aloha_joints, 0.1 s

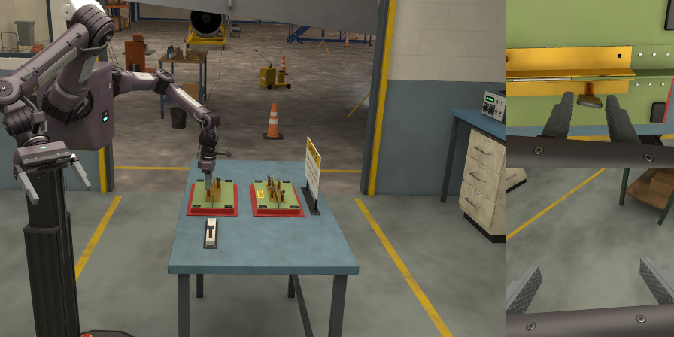R joints 148 20 79 123 70 -13 -27, 227 -672 445, 59 -54 -60, -67 -74 1, 110. L joints 82 60 -112 91 -61 -4 -63, 453 354 89, 0 0 -100, -5 -100 0, 35. Torso joints 904. Base. Camera 653 -1698 853, 0 95 -31, 100 2 3
[1.425, 1.056, -1.952, 1.585, -1.058, -0.077, -1.094, 0.32, 2.587, 0.349, 1.375, 2.140, 1.216, -0.224, -0.464, 1.00, 0.904, 0.000, 0.000, 0.000]

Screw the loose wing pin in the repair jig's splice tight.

[1.363, 1.066, -1.866, 1.580, -1.088, -0.104, -0.643, 0.32, 2.587, 0.349, 1.374, 2.141, 1.216, -0.224, -0.465, 1.00, 0.904, 0.000, 0.000, 0.000]
